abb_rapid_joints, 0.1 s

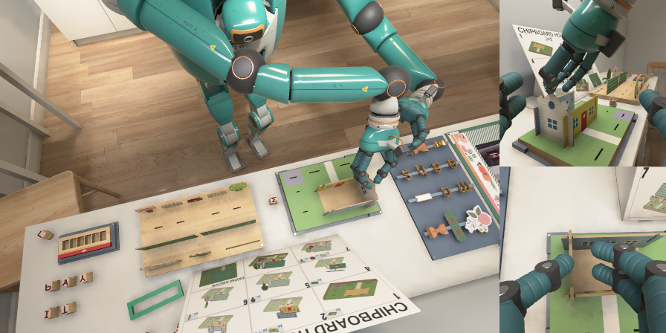R joints 86 -5 -50 41 20 -86 161, 629 79 930, 57 -24 -78, -28 -96 9, 15, tips 0 -17 145, 12 16 146, -12 16 147. L joints 38 35 -10 55 139 -79 -11, 552 200 949, 25 -95 18, -97 -26 -4, 105, tips 0 61 146, 12 -61 146, -12 -60 146. Torso joints 482. Base. Camera 651 -266 1524, -33 15 -93, 49 87 -3
T_ROB_R: MoveAbsJ [86.4,-5.2,-50.4,40.7,19.9,-86.4,161.0], vmax, fine, tool0;
T_ROB_R: g_MoveTo 15.4;
T_ROB_R: Set_thumb [0.0,-16.8,145.4];
T_ROB_R: Set_index [11.5,15.7,146.4];
T_ROB_R: Set_middle [-11.5,15.8,146.6];
T_ROB_L: MoveAbsJ [37.6,34.5,-9.6,55.1,139.1,-78.6,-11.0], vmax, fine, tool0;
T_ROB_L: g_MoveTo 104.7;
T_ROB_L: Set_thumb [0.0,61.2,146.0];
T_ROB_L: Set_index [11.5,-60.7,146.5];
T_ROB_L: Set_middle [-11.5,-60.5,146.4];
Set_torso [482.1];
Set_base [0.0,0.0,0.0];

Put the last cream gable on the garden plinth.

T_ROB_R: MoveAbsJ [82.4,3.3,-52.2,56.6,22.9,-91.1,159.0], vmax, fine, tool0;
T_ROB_R: g_MoveTo 15.3;
T_ROB_R: Set_thumb [0.0,-16.9,145.4];
T_ROB_R: Set_index [11.5,15.9,146.3];
T_ROB_R: Set_middle [-11.5,15.4,146.5];
T_ROB_L: MoveAbsJ [37.6,34.6,-9.6,55.4,139.1,-78.5,-10.9], vmax, fine, tool0;
T_ROB_L: g_MoveTo 105.0;
T_ROB_L: Set_thumb [0.0,61.4,146.0];
T_ROB_L: Set_index [11.5,-60.7,146.1];
T_ROB_L: Set_middle [-11.5,-60.7,146.1];
Set_base [0.0,-0.2,0.0];
